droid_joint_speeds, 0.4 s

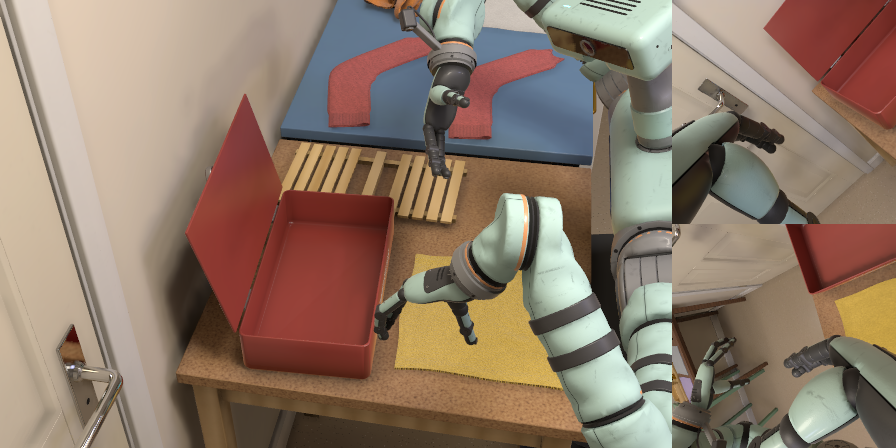R joints 138 51 -78 105 -45 40 -52, 386 165 368, -34 94 10, 25 19 -95, 81, tips 13 -10 103, 18 89 104, 3 90 105. L joints 0 91 68 124 142 -126 80, 381 392 251, 0 0 -100, -100 0 0, 81, tips 13 10 103, 18 -89 104, 3 -90 105. Torso joints 115. Base. Camera 303 1125 1039, 18 -74 -65, -98 -21 -4

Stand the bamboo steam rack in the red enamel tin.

[-0.45, 0.27, 0.23, 0.17, 1.69, -1.69, 1.82, 0.00, 0.000, 0.000, 0.000, 0.000, 0.000, 0.000, 0.000, 0.000, 0.000, 0.00, -0.01, -0.02, 0.01, -0.02, 0.01, -0.01, 0.00, 0.000, 0.000, 0.000, 0.000, 0.000, 0.000, 0.000, 0.000, 0.000, 0.003, 0.000, 0.000, 0.000]
